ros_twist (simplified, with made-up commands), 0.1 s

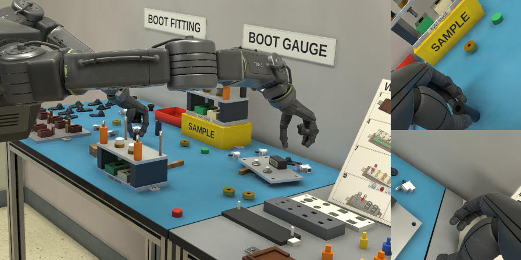R 682 -301 122, 0 0 -100, 98 -19 0, 42, tips 13 12 104, 20 66 106, 5 67 106, -8 34 55, -18 33 50. L 530 193 39, 0 0 -100, -100 -3 0, 14, tips 13 -24 105, 20 -50 106, 6 -50 106, -8 -34 56, -18 -33 50. Base. Camera -338 -1383 549, 54 80 -27, 83 -55 4

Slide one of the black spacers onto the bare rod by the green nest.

right_twist: {linear: {x: 0.000, y: 0.000, z: 0.000}, angular: {x: 0.00, y: 0.00, z: 0.00}}
right_gripper: {position: 0.042}
right_thumb: {thumb_x: 0.000, thumb_y: 0.000, thumb_z: 0.000}
right_index: {index_x: 0.000, index_y: 0.000, index_z: 0.000}
right_middle: {middle_x: 0.000, middle_y: 0.000, middle_z: 0.000}
right_ring: {ring_x: 0.000, ring_y: 0.000, ring_z: 0.000}
right_little: {little_x: 0.000, little_y: 0.000, little_z: 0.000}
left_twist: {linear: {x: 0.000, y: 0.000, z: 0.000}, angular: {x: 0.00, y: 0.00, z: 0.00}}
left_gripper: {position: 0.000}
left_thumb: {thumb_x: 0.000, thumb_y: -0.069, thumb_z: -0.017}
left_index: {index_x: -0.009, index_y: 0.029, index_z: -0.008}
left_middle: {middle_x: 0.000, middle_y: 0.029, middle_z: -0.017}
left_ring: {ring_x: 0.000, ring_y: 0.000, ring_z: 0.000}
left_little: {little_x: 0.000, little_y: 0.000, little_z: 0.000}
cmd_vel: {linear: {x: 0.000, y: 0.000}, angular: {z: 0.00}}
